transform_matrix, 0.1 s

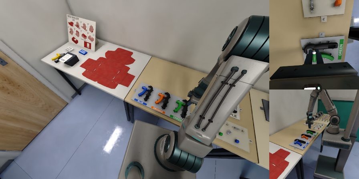R 415 -119 899, 0 -1 -100, -98 18 0, 12. Base. Camera -9 171 1563, 53 16 -84, 29 -96 0
matrix: -0.180 -0.984 -0.003 0.415 -0.984 0.180 -0.011 -0.119 0.012 0.001 -1.000 0.899; gripper: 0.012
base: 0.000 0.000 0.000

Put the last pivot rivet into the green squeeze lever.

matrix: -0.183 -0.983 0.005 0.419 -0.983 0.182 -0.009 -0.101 0.008 -0.007 -1.000 0.897; gripper: 0.000
